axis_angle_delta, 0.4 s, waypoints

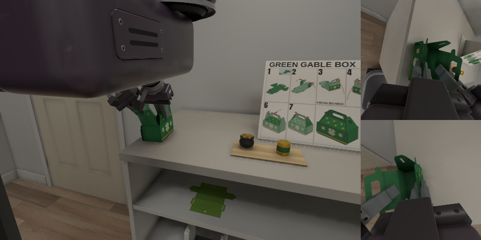R 439 -7 92, 53 0 -84, 3 -100 2, 6. L 438 72 84, 45 -49 -75, 3 -83 56, 6. Base. Camera -196 -304 290, 89 33 -30, 34 -94 -2

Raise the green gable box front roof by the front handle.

right position: 0.0 0.0 -0.1; rotation: 0.74 0.65 0.16 0.5; gripper: 0.0
left position: 0.1 -0.8 -0.2; rotation: 0.80 0.39 0.46 1.0; gripper: 0.0
base: 0.0 0.0 0.0
